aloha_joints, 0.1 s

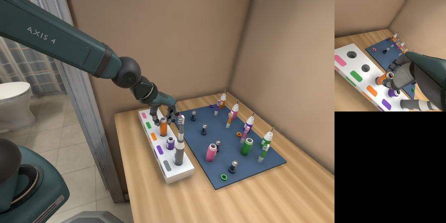R joints 34 -1 128 16 0, 439 -237 103, -1 0 -100, 83 -55 -1, 21, tips 15 28 124, 21 64 126, 4 64 125. Torso joints 516. Base. Camera 53 -459 485, 70 38 -61, 49 -87 2
[0.592, -0.013, 2.241, 0.282, -0.006, 0.22, 0.015, 0.028, 0.124, 0.021, 0.064, 0.126, 0.004, 0.064, 0.125, 0.516, 0.000, 0.000, 0.000]

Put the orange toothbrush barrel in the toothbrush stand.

[0.591, 0.000, 2.242, 0.274, -0.008, 0.06, 0.015, 0.033, 0.123, 0.021, 0.061, 0.125, 0.004, 0.063, 0.125, 0.516, 0.000, 0.000, 0.000]
